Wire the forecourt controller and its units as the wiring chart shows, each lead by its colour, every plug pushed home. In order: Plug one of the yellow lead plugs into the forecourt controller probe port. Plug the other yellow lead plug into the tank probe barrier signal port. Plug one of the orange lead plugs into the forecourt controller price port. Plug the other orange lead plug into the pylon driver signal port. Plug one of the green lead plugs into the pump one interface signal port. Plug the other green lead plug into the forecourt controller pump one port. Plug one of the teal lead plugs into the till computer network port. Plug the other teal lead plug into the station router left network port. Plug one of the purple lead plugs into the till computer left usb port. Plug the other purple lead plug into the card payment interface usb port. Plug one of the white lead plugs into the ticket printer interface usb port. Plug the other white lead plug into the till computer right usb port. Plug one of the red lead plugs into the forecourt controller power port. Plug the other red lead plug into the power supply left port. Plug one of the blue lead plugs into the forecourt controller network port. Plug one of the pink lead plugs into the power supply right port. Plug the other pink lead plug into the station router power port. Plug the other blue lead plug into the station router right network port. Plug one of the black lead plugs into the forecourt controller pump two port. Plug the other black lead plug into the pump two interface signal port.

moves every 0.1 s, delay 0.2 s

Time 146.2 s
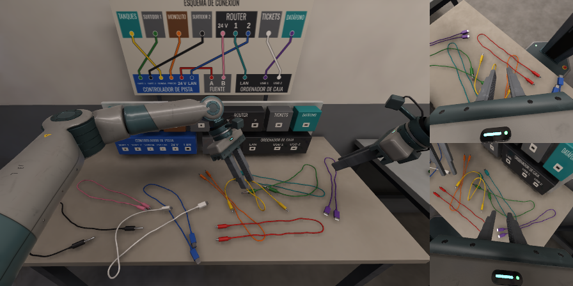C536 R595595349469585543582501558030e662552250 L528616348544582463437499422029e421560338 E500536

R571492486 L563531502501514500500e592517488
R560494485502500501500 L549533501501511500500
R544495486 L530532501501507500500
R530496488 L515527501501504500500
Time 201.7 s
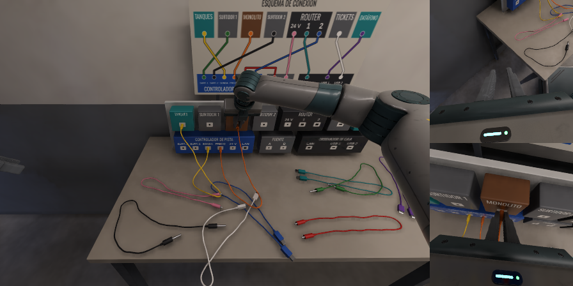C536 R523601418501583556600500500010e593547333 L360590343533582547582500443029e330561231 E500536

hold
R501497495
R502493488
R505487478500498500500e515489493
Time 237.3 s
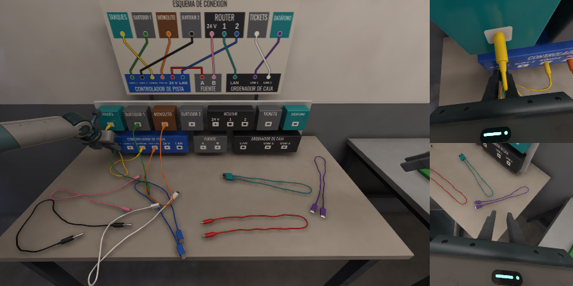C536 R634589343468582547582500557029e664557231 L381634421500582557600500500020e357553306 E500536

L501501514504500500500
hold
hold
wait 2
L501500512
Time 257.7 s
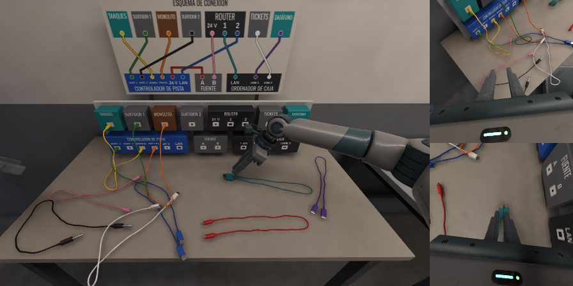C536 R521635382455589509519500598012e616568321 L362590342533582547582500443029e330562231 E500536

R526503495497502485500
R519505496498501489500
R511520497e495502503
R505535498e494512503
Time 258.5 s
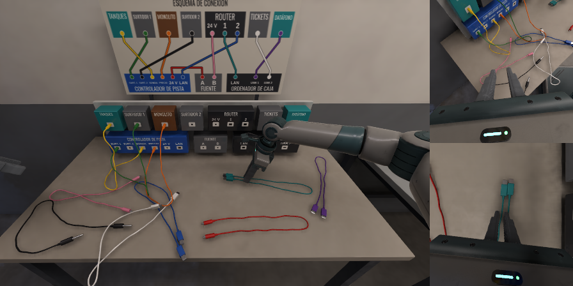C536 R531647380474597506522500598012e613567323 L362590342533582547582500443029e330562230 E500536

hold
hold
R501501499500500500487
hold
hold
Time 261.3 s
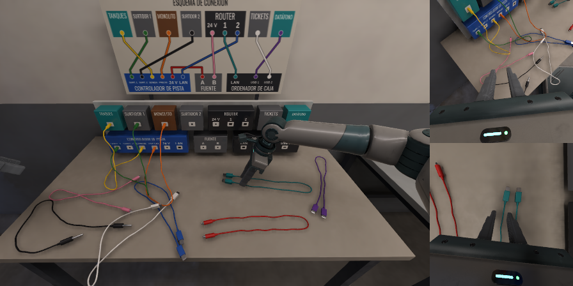C536 R524637375466594507521500598030e616563322 L362589342533582547582500443029e330562231 E500536

R472494507503497519500
R484507504502499513500
R494511501
R499507500501500503500
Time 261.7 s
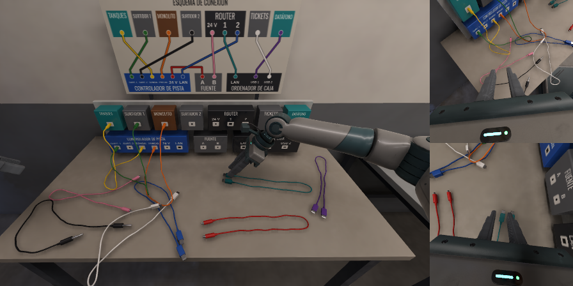C536 R513632378446584509517500598030e617570320 L362589342533582547582500443029e330562231 E500536

hold
hold
hold
R502513502500504500500
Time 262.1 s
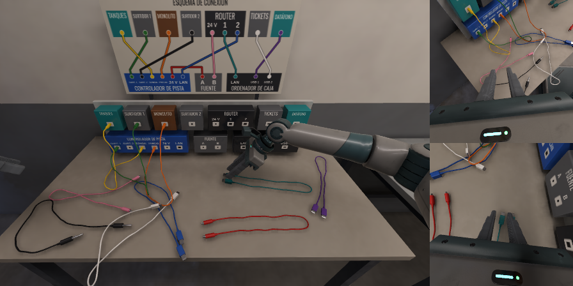C536 R512633378444582510517500598030e617572320 L362589342533582547582500443029e330562231 E500536

R503525504500508500500
R503533504500508500500e499513498
R502531502e499512498
R501525500
R500518499
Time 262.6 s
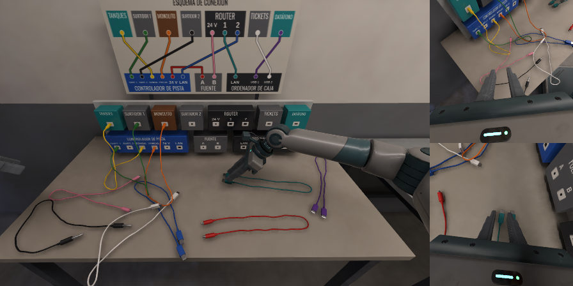C536 R513641379445582514524500597030e617576319 L362590342533582547582500443029e330562230 E500536

R500510499
hold
R500502499500500500470
hold
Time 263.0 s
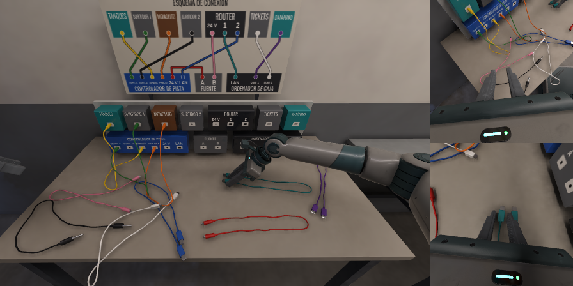C536 R513647379445582514525500597030e617578319 L362590342533582547582500443029e330562231 E500536

hold
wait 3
R502491500
R505480503500503500500
R508469510500513500500
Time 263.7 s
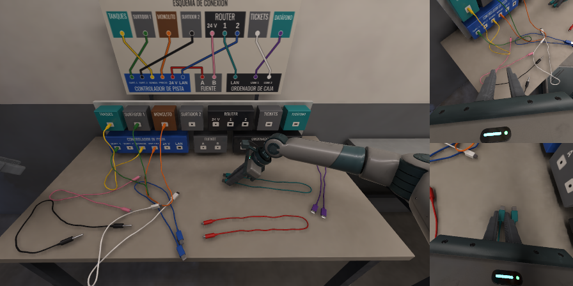C536 R513647379445582514525500597016e617578319 L362590342533582547582500443029e330562231 E500536

R511466516500525500500
R512470522500535500500
R513477525500541500500
R513483528500543500500
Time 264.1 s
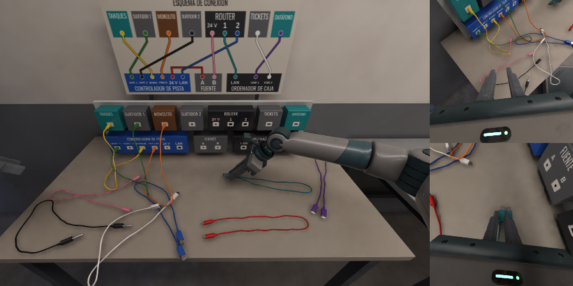C536 R516638383448582523541500591016e620572318 L362590342533582547582500443029e330562231 E500536

R514488529501544500500e486495510
R516491529501545500500e479497514
R518494529501545500500e476501515
R522498529501545500500e471502517
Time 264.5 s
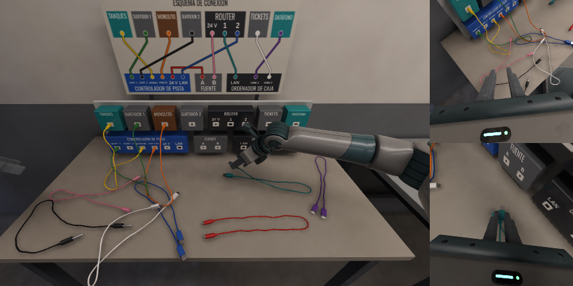C536 R520632392466582545579500561016e616569321 L362590342533582547582500443029e330562231 E500536

R526500530500543500500
R529504531500534500500
R528506531500523500500
R521507528501512500500
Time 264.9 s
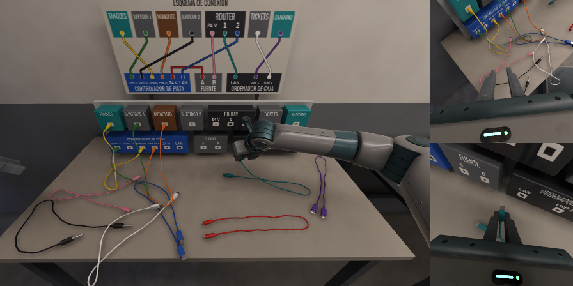C536 R527631402492582556599500515016e608570326 L362590342533582547582500443029e330562231 E500536

R512505523
R504502514
hold
R501500502500500500500
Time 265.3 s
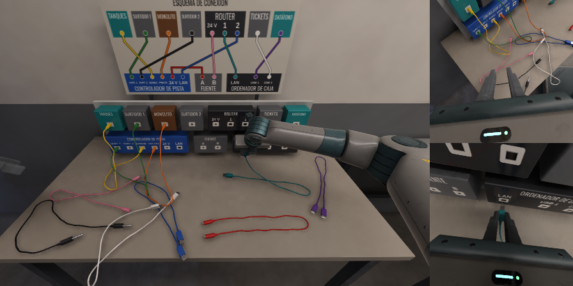C536 R534633412500582557600500500016e605572327 L362590342533582547582500443029e330562230 E500536

hold
hold
hold
hold
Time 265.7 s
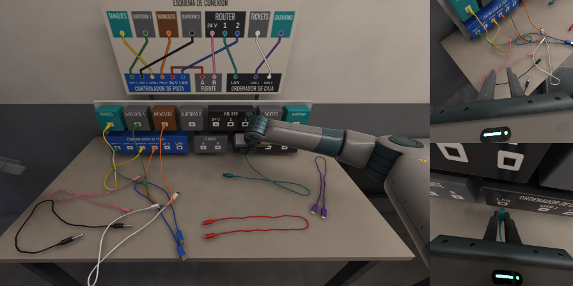C536 R534634413500582557600500500016e604572327 L362590342533582547582500443029e330562230 E500536

R500499501
R500499503
R500499505
R500499506
R501499507
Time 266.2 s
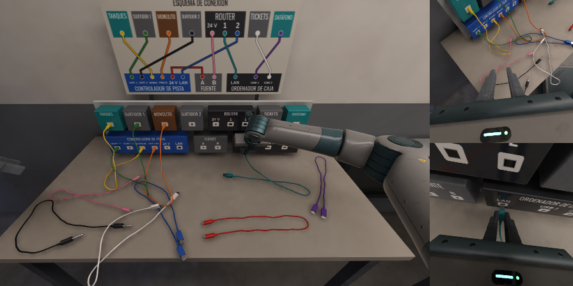C536 R534633414500582557600500500016e604572328 L362590342533582547582500443029e330562230 E500536

R501499507
R501500507
R501500508
R500500509
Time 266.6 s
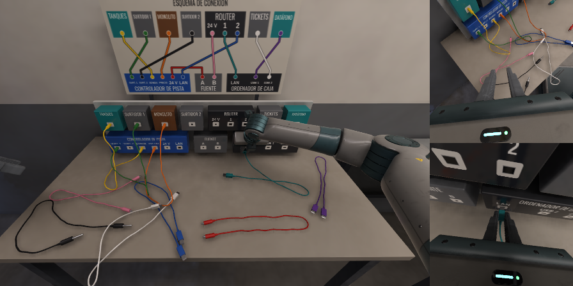C536 R534633416500582557600500500016e602572328 L362590342533582547582500443029e330562231 E500536

R500500509
R501500511
R501501511
hold
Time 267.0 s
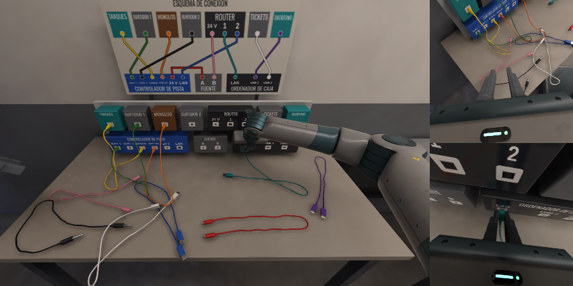C536 R534633418500583556600500500016e601572329 L362590342533582547582500443029e330562231 E500536

hold
hold
R501500503501500500500
R501500500500500500514e501496500
R501500499
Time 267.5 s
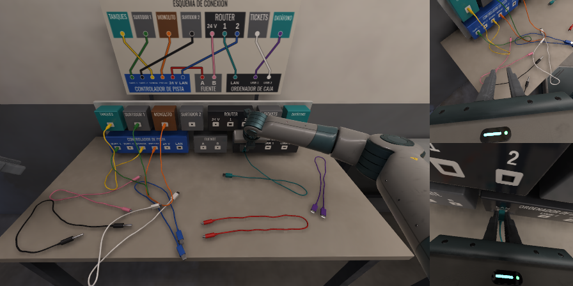C536 R534633419500583556600500500016e601572330 L362590342533582547582500443029e330562231 E500536

hold
hold
R501498497
R501490492
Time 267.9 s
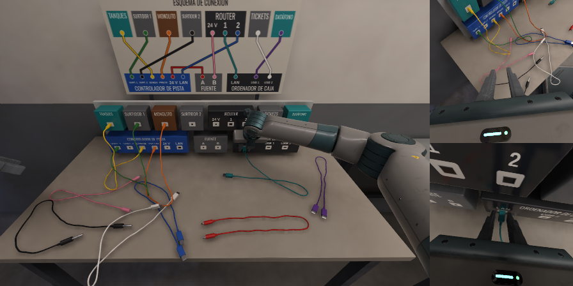C536 R534633418500583556600500500030e601571329 L362590342533582547582500443029e330562230 E500536

R500480487500498500500
R498468481500488500500
R494463477500477500500
R488466475501467501500
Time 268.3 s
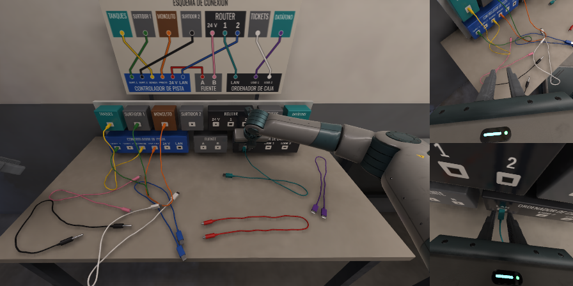C536 R534629416500583556600500501030e602569328 L362590342533582547582500443029e330562230 E500536

R480475473500461501500e529485485
R475488472500458501500
R473497471500456501500
R474507470501456501500
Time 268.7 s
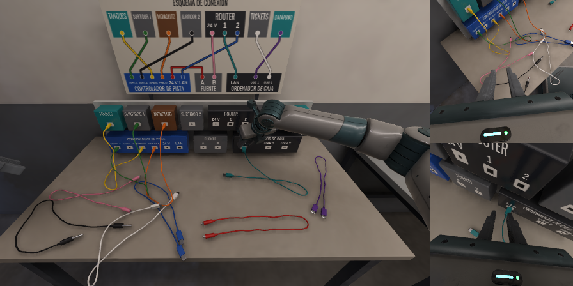C536 R528618407476583551590500543030e613563323 L362589342533582547582500443029e330562231 E500536

R475512470501455501500
R478517469500456501500
R480520469500457501500
R484525472500462501500
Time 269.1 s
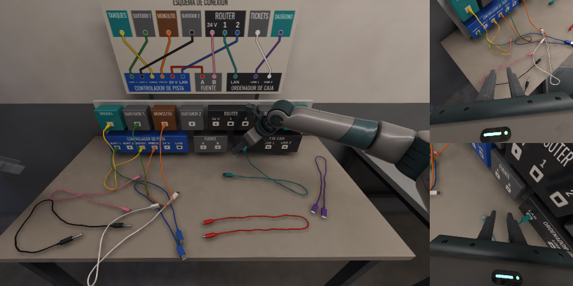C536 R520621398456583536563500578030e616565321 L362589342533582547582500443029e330562231 E500536

R489526477501468501500
R494525484500476501500e491518502
R496521490500484501500e492513502
R499513495500491501500
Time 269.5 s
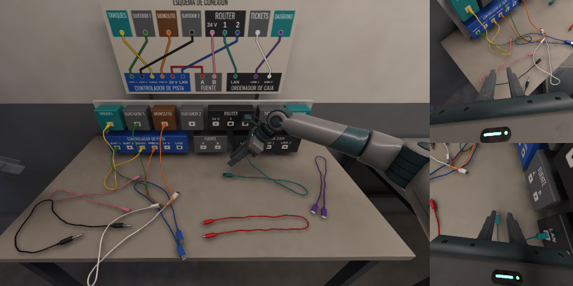C536 R515630389444582512522500598030e614574322 L362589342533582547582500443029e330562231 E500536

hold
hold
hold
hold
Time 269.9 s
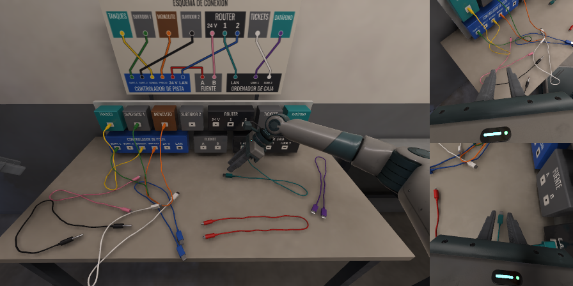C536 R514634388443582508514500599030e612576322 L362590342533582547582500443029e330562230 E500536

R500513500
R500525501500500499500
R500533500
R500531500
R500525499
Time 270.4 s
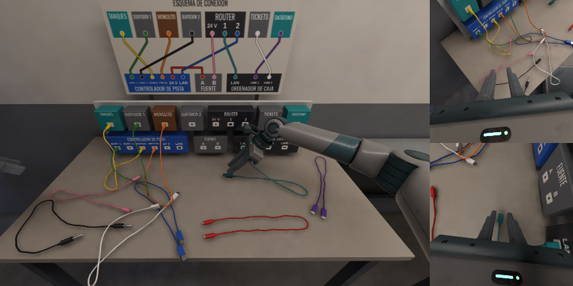C536 R514639388443582508514500599030e612578322 L362590342533582547582500443029e330562230 E500536

R501518499
R501510499
hold
hold
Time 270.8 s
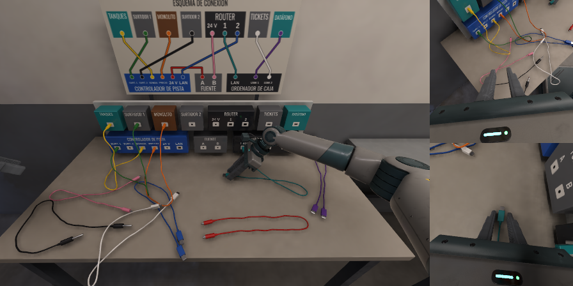C536 R514647388443582508514500599029e610583322 L362590342533582547582500443029e330562230 E500536

R501503499500500500500
R501503499500500500470
hold
hold
R500503499
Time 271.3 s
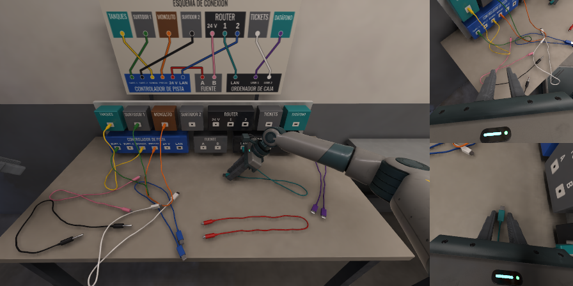C536 R514647388443582508514500599016e611584322 L362590342533582547582500443029e330562231 E500536

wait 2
R502490500500501500500e503490501
R504477502500504500500
R506462506500515500500
R507455510500526500500
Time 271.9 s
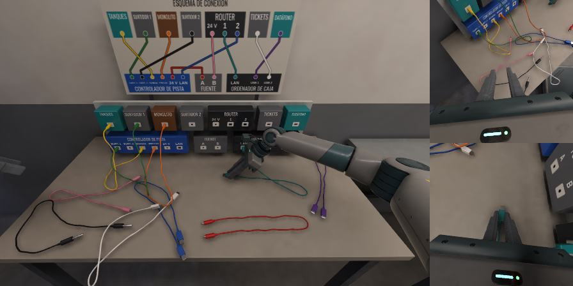C536 R514646388443582508515500599016e611581321 L362590342533582547582500443029e330562230 E500536

R507456514500536500500
R505459517500540500500e507481499
R503462519500544500500e496498503
R502464520500546500500e485502509
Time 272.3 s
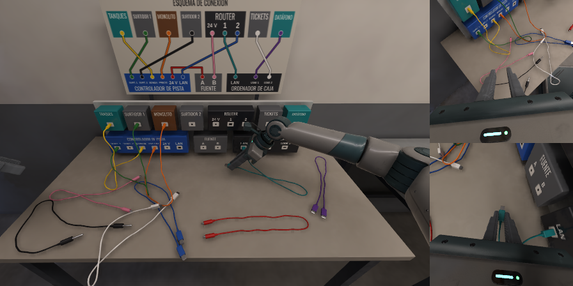C536 R516632392449582525543500590016e616572321 L362590342533582547582500443029e330562231 E500536

R502464521501548500500
R501462522501549500500
R499459519501548500500
R498455516501547500500
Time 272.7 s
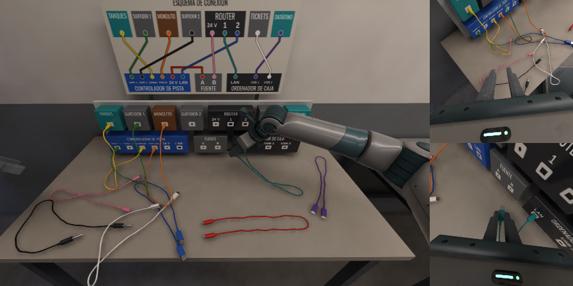C536 R517621398465582544578500562016e612572323 L362590342533582547582500443029e330562231 E500536

R498456517501539500500
R498462520500528500500
R498475523500516500500
R499487523e478487508
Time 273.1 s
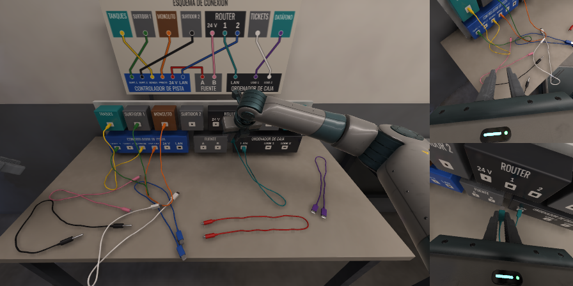C536 R517607404492582557599500514016e598565331 L362590342533582547582500443029e330562231 E500536

R500496517
hold
hold
hold
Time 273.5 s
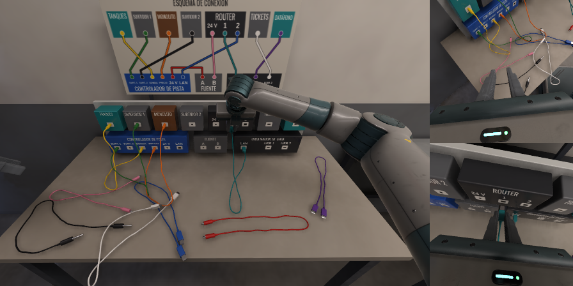C536 R516601412501582557600500500016e590560334 L362590342533582547582500443029e330562230 E500536

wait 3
R501500500
R501500501
R501500503
R501499505
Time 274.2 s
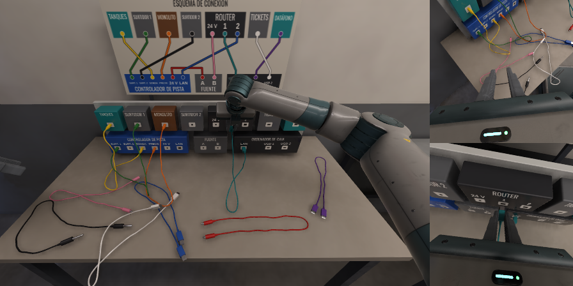C536 R516601413500582557600500500016e590560334 L362590342533582547582500443029e330562230 E500536

R501499506
R501499506
R501500506
R501500507
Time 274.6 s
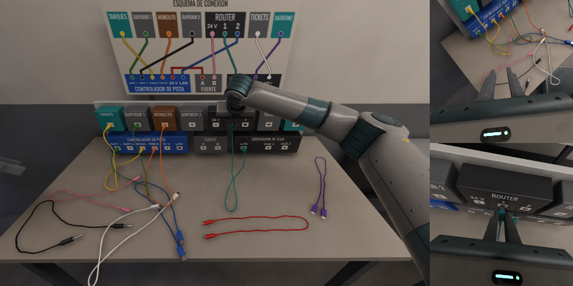C536 R516601415500582557600500500016e589560334 L362590342533582547582500443029e330562230 E500536

R501500508
R501500509
R501500509
R501500510
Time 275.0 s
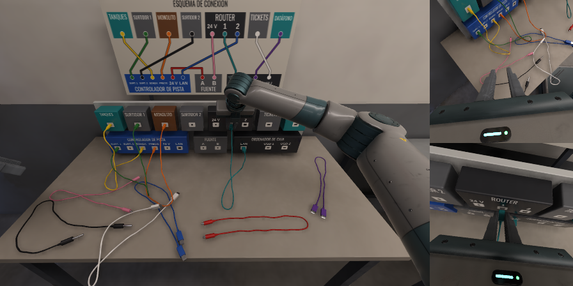C536 R516601417500582557600500500016e587560335 L362590342533582547582500443029e330562231 E500536

R501501511
hold
hold
hold
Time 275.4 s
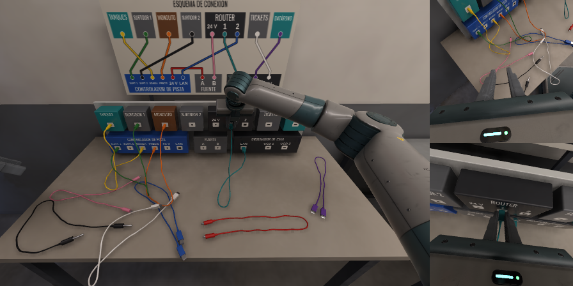C536 R516601419500583556600500500016e586560336 L362590342533582547582500443029e330562231 E500536

R501500503501500500500
R501500500500500500514
R501500499
hold
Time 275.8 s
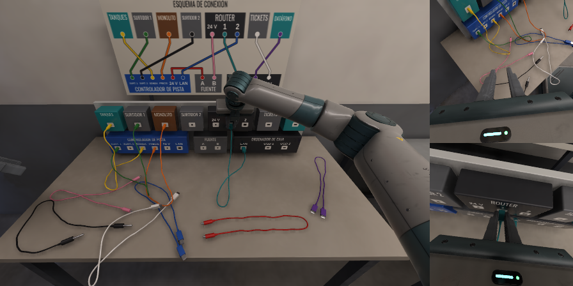C536 R516601419500583556600500500027e586560335 L362590342533582547582500443029e330562231 E500536

hold
R501498496
R502493489
R504487479500498500500
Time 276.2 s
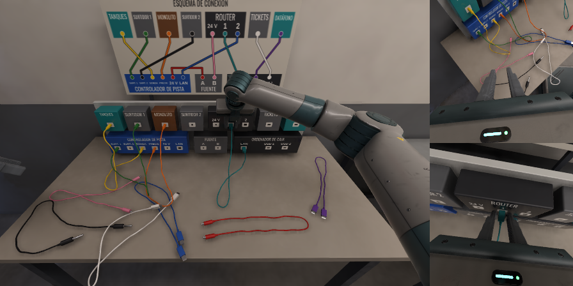C536 R516601418500583556600500500030e586560335 L362590342533582547582500443029e330563230 E500536

R513481466500491500500
R524481457500482500500e554494481
R538489455500474500500e574500469
R547498458501469501500
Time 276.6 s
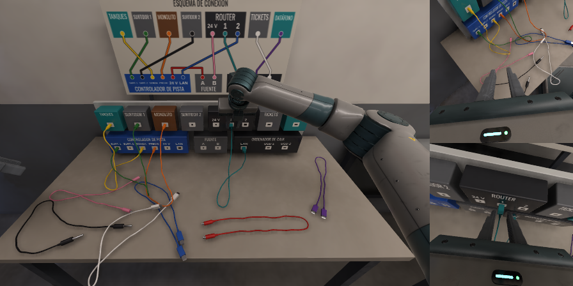C536 R519596409496583556600499508030e596559332 L362590342533582547582500443029e331563230 E500536

R551506462500465501500
R551511465500462501500
R549513467500460501500
R548515468500460501500
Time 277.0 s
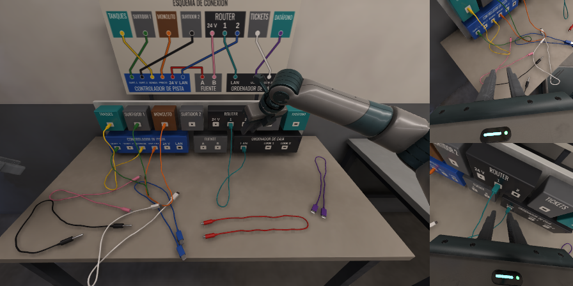C536 R534596396475582551589499545030e621561318 L362590342533582547582500443029e330562230 E500536

R547516469500459501500
R546517469501459501500
R544517468501458502500
R543517467501458502500
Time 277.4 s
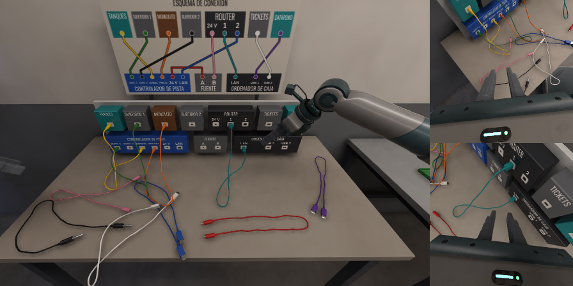C536 R550602386454582534559500580030e638567302 L362590342533582547582500443029e330562231 E500536

R542517467500457501500
R541518466500457501500e505507492
R540519464500457501500e501505498
R541521463500457501500
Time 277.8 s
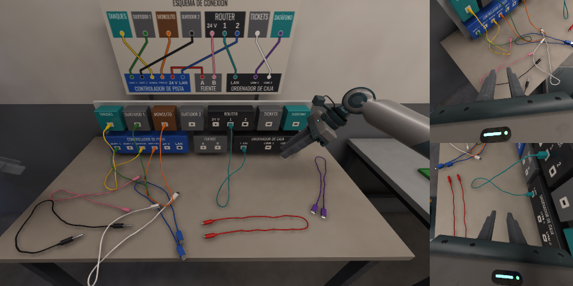C536 R564608375442581509515500599030e642571296 L362590342533582547582500443029e330562231 E500536

R541523461500458501500
R541525459500458501500
R540529457499459500500
R538533456499461500500
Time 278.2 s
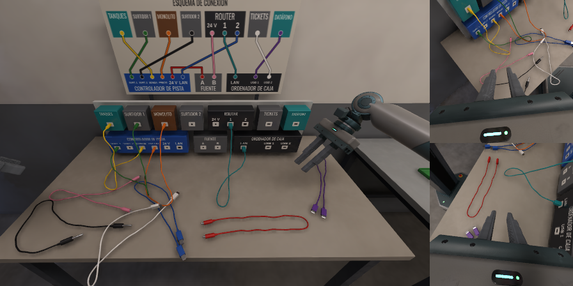C536 R578615362443580481467499594030e642573295 L362590342533582547582500443029e330562231 E500536

R531538461499467499500
R524539468499473499500e498511499
R515535479499481499500e497508501
R508527488500487500500e495508505
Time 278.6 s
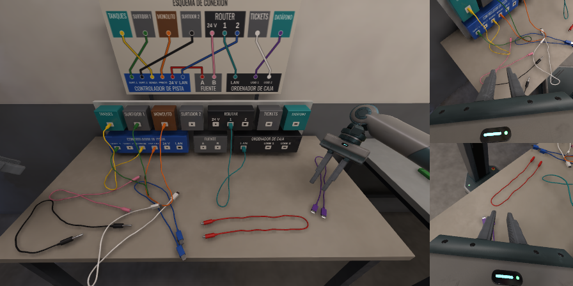C536 R588626349455579459433500574030e642577295 L362590342533582547582500443029e330562231 E500536

R503517495500493500500
hold
hold
hold
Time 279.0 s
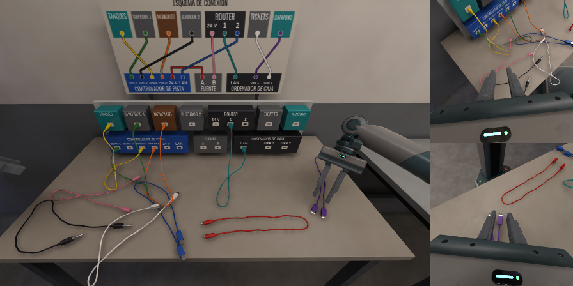C536 R590634346460579454424500565030e641579296 L362590342533582547582500443029e330562231 E500536

R500501499500500499496
R500503499501500499500
R500505500
R500506500501500499500
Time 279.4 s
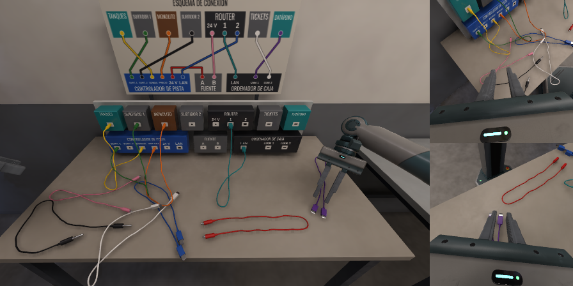C536 R590634346461579454424500565026e641580296 L362590342533582547582500443029e330562231 E500536

R500507500501500499500
R499508500
R499508499501500499500
R499508499502500499500
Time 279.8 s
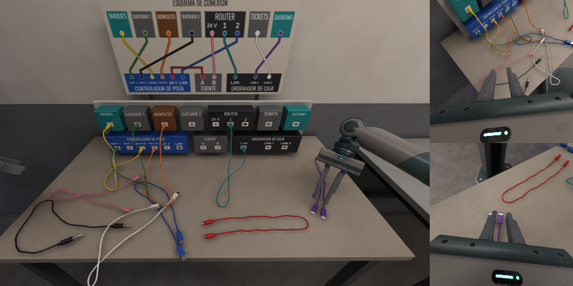C536 R590636347461580455424500565026e641580296 L362590342533582547582500443029e330562231 E500536

R500508500
R500508500
R500507500501499499500
R500507500
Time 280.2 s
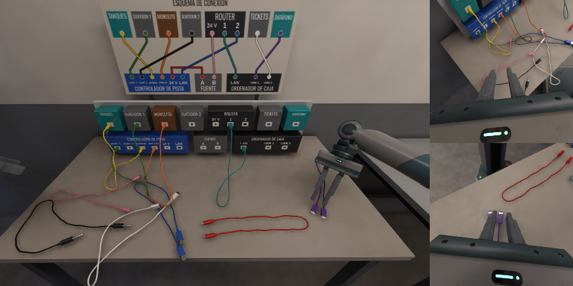C536 R590639347462581456424500565026e641581295 L362590342533582547582500443029e330562231 E500536

R500507500
R500508499
R500508499
R500508499
